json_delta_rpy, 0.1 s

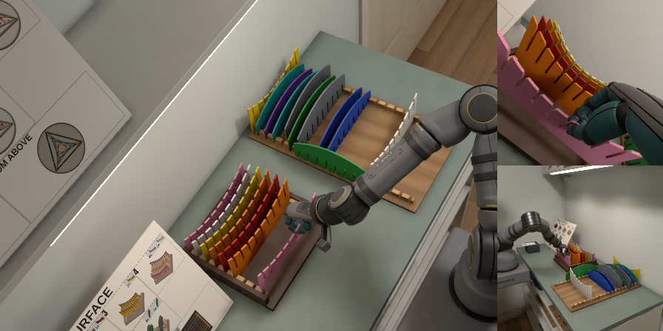R 474 63 91, 10 8 -99, 100 -2 10, 0, tips 12 32 104, 17 44 105, 4 45 105. Base. Camera 10 623 1453, 40 -40 -83, -83 -55 -14

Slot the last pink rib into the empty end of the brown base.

{"arm": {"position": {"x": -0.3, "y": -1.0, "z": -0.8}, "rotation": {"roll": 0.3, "pitch": 0.0, "yaw": 0.0}}}
